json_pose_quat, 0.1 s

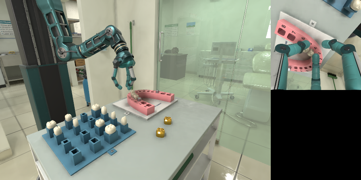R 444 119 125, 0 1 -100, -99 15 0, 32, tips 0 -24 153, 21 12 153, -21 12 152. Base. Camera 875 -359 321, -58 75 -32, 79 61 -2
{"arm": {"position": [0.444, 0.119, 0.125], "rotation": [0.004, -0.652, 0.758, 0.002], "gripper": 0.032, "thumb": [0.000, -0.024, 0.153], "index": [0.021, 0.012, 0.153], "middle": [-0.021, 0.012, 0.152]}, "base": [0.000, 0.000, 0.000]}

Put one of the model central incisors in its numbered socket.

{"arm": {"position": [0.465, 0.066, 0.125], "rotation": [0.001, -0.604, 0.797, -0.002]}}
